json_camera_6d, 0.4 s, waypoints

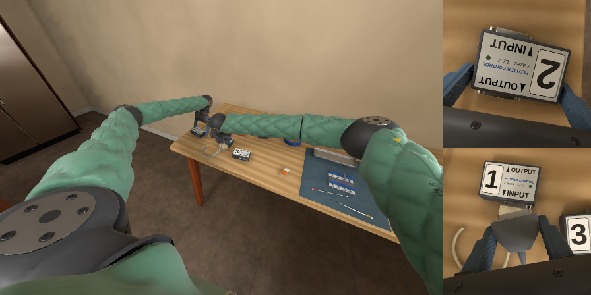R 10 -41 870, 11 35 93, 98 13 -16, 54. L -151 -120 1064, -24 89 39, -75 -42 50, 110. Camera 610, 0 -77 -64
{"right": {"position": [0.010, -0.041, 0.870], "rotation": [0.177, -0.929, 0.325, 0.978, 0.129, -0.161], "gripper": 0.054}, "left": {"position": [-0.151, -0.120, 1.064], "rotation": [-0.612, 0.175, -0.771, -0.755, -0.421, 0.503], "gripper": 0.110}}

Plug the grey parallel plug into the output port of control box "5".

{"right": {"position": [0.030, -0.041, 0.869], "rotation": [0.500, -0.839, 0.217, 0.813, 0.367, -0.453], "gripper": 0.044}, "left": {"position": [-0.134, -0.178, 1.043], "rotation": [-0.717, 0.098, -0.690, -0.636, -0.497, 0.590], "gripper": 0.110}}
